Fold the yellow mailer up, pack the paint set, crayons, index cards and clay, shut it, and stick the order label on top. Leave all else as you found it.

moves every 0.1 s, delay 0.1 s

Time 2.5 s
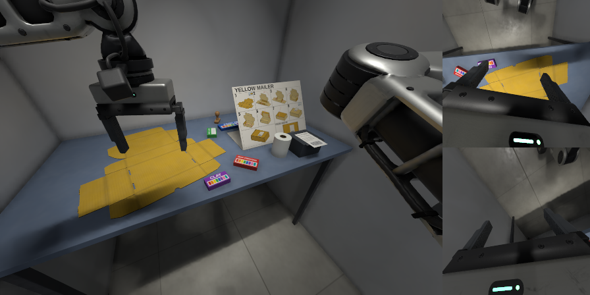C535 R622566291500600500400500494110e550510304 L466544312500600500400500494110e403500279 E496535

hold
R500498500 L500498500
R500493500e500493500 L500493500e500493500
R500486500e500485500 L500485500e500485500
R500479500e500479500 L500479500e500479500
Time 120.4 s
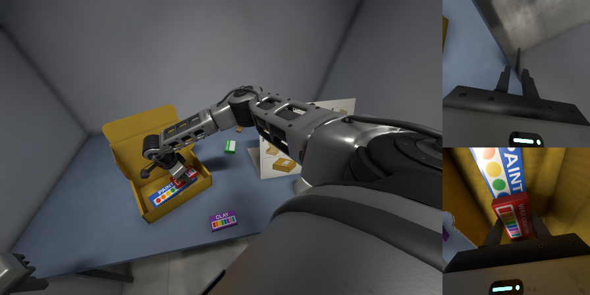C544 R463628337520596519431500572055e518546334 L405605251493599508453504412024e382530183 E461545

hold
hold
R500492500
R500478500
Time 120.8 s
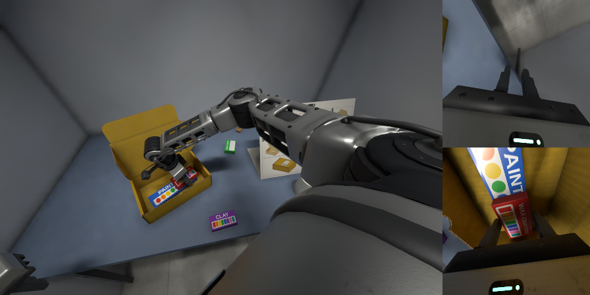C544 R463629337520596519431500572066e518547334 L405605251493599508453504412024e382530183 E461545

R500466500
R501460500
R506462503500499499510
R516467509501496499500
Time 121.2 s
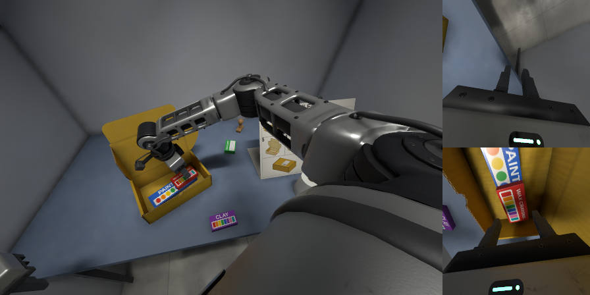C544 R464614337519596519431499572066e520540336 L405605251494599508453504412024e382530183 E461545

R528478515502492499500
R538490520502489498500
R543498524502487498500
R542500528503486498500
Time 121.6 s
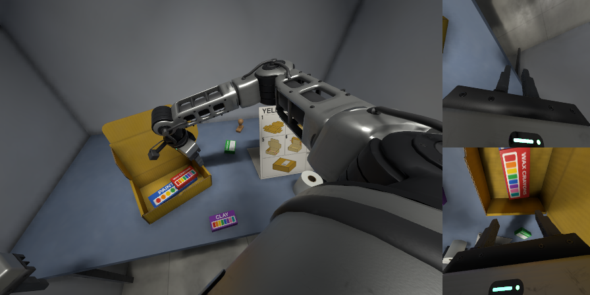C544 R474606343519595524423499564076e533533340 L405605251494599508453504412024e382530183 E461545

R539501532503487498500
R535501537503487498500e538494498
R532501540503487498500e534494497
R530500541503487498500e531496495
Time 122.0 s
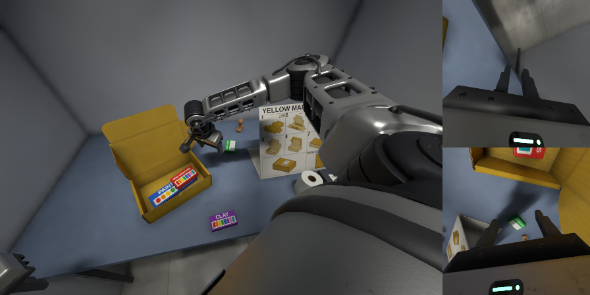C544 R493606359515594532411499545076e551531340 L405605251494599508453504412024e382530183 E461545

R530500541503487499500e531498493
R530501541503487499500e528499493
R529504541503487498500
R527510539503487498500
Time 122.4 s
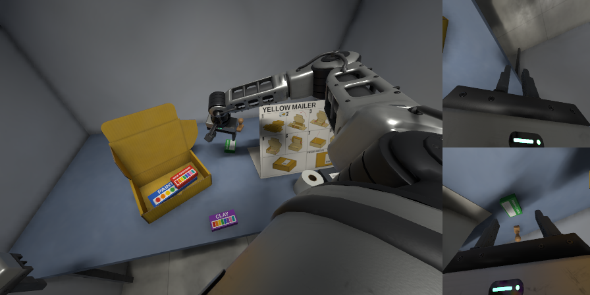C544 R506606377510592538404499527076e564529337 L405604251493599508453504412024e382530182 E461545

R521522529503490499500
R511537515
R504536504
R500519500500500500500
